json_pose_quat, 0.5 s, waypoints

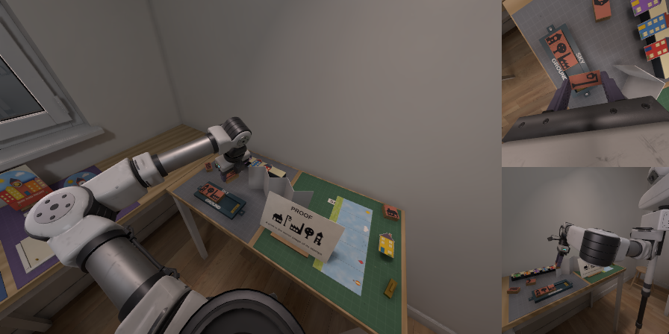R 724 14 158, 30 13 -95, 56 -83 6, 55. Base. Camera 254 -9 593, 75 -9 -65, -11 -99 0
{"arm": {"position": [0.724, 0.014, 0.158], "rotation": [0.019, -0.942, -0.293, -0.163], "gripper": 0.055}, "base": [0.000, 0.000, 0.000]}

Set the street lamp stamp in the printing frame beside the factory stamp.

{"arm": {"position": [0.713, 0.050, 0.072], "rotation": [0.080, -0.893, -0.405, -0.183], "gripper": 0.045}}
